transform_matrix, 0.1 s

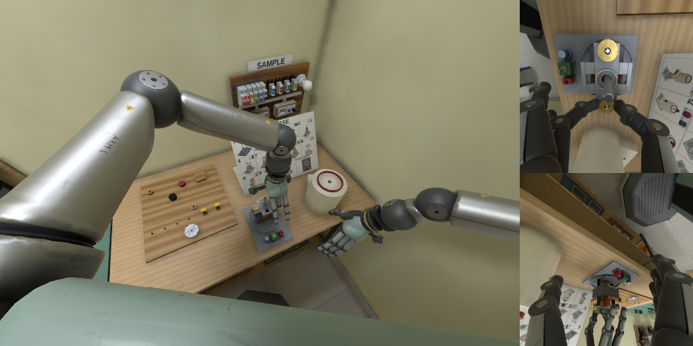R 400 -207 947, 11 46 -88, -97 25 1, 126, tips 0 -76 145, 23 74 147, 0 74 147, -23 74 146. L 494 -3 958, 0 1 -100, 90 43 0, 18, tips 0 19 144, 23 -85 142, 0 -16 145, -23 -84 143. Base. Head 7 51. Camera 131 7 1572, 62 7 -78, 11 -99 0
right matrix: -0.224 -0.968 0.114 0.400 -0.852 0.251 0.460 -0.207 -0.474 0.006 -0.881 0.947; gripper: 0.126; thumb: 0.000 -0.076 0.145; index: 0.023 0.074 0.147; middle: 0.000 0.074 0.147; ring: -0.023 0.074 0.146
left matrix: -0.434 0.901 0.003 0.494 0.901 0.434 0.006 -0.003 0.004 0.005 -1.000 0.958; gripper: 0.018; thumb: 0.000 0.019 0.144; index: 0.023 -0.085 0.142; middle: 0.000 -0.016 0.145; ring: -0.023 -0.084 0.143
base: 0.000 0.000 0.000
head: 0.115 0.890

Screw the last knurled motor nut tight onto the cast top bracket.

right matrix: -0.224 -0.968 0.114 0.400 -0.852 0.251 0.459 -0.207 -0.473 0.006 -0.881 0.947; middle: 0.000 0.074 0.146
left matrix: -0.004 1.000 0.004 0.494 1.000 0.004 0.005 -0.004 0.005 0.004 -1.000 0.958; gripper: 0.003; thumb: 0.000 0.007 0.140; index: 0.023 -0.080 0.144; middle: 0.000 0.000 0.139; ring: -0.023 -0.089 0.139
